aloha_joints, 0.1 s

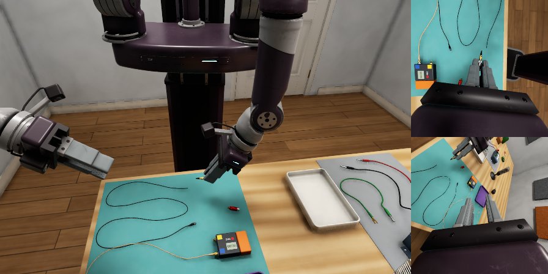R joints 13 53 16 79 -118 -71 145, 513 -105 229, 0 86 -52, 36 48 80, 30. L joints 2 39 44 93 83 30 9, 383 87 81, 2 -50 -87, -100 -4 1, 9. Torso joints 812. Camera 820 98 552, -78 -4 -62, -6 100 0
[0.030, 0.681, 0.763, 1.622, 1.443, 0.529, 0.159, 0.09, 0.233, 0.920, 0.276, 1.373, -2.059, -1.233, 2.529, 0.32, 0.812]

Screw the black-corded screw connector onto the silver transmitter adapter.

[0.052, 0.654, 0.939, 1.577, 1.608, 0.504, -0.050, 0.00, 0.232, 0.921, 0.276, 1.372, -2.060, -1.233, 2.530, 0.32, 0.812]
